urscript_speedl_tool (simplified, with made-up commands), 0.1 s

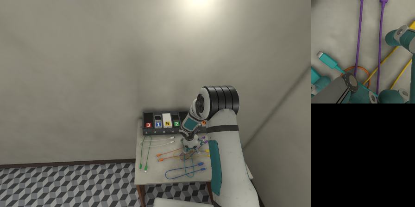R 258 892 513, 33 94 10, -16 16 -97, 39, tips 0 28 100, 56 -18 146, 16 22 109, -16 22 108, -56 -18 146. Base. Camera 922, 0 69 73, 100 0 0

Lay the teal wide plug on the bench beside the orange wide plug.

speedl(in_tool([-0.047, -0.025, -0.010, 0.00, 0.00, 0.00]), a=5)
rq_move(193)
set_thumb([0.000, 0.000, 0.000])
set_index([0.000, 0.000, 0.000])
set_middle([0.000, 0.000, 0.000])
set_ring([0.000, 0.000, 0.000])
set_little([0.000, 0.000, 0.000])
set_base([0.000, 0.000, 0.00])
